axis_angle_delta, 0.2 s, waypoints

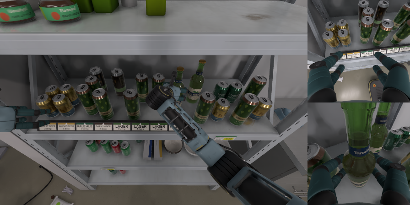R 642 -110 132, 76 -44 -48, -50 -86 0, 57, tips 19 -36 131, 19 37 131, -19 38 131, -19 -37 131. L 420 398 209, 69 -11 -71, -15 -99 0, 71, tips 19 43 131, 19 -44 131, -19 -43 131, -19 44 131. Base. Head 0 45. Camera 137 2 556, 70 0 -71, 0 -100 0

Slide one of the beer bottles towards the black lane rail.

right position: -0.1 0.1 0.0; rotation: -0.24 0.88 -0.41 0.1; gripper: 4.2; thumb: 0.0 2.0 -0.4; index: 0.0 -3.1 -0.8; middle: 0.0 -3.2 -0.8; ring: 0.0 3.0 -0.8
left position: -0.1 0.0 0.0; rotation: -0.52 -0.85 -0.06 0.1; gripper: 7.1; thumb: 0.0 0.0 0.0; index: 0.0 0.0 0.0; middle: 0.0 -0.1 0.0; ring: 0.0 0.0 0.0
base: 0.0 0.0 0.0
head: 0.1 0.0
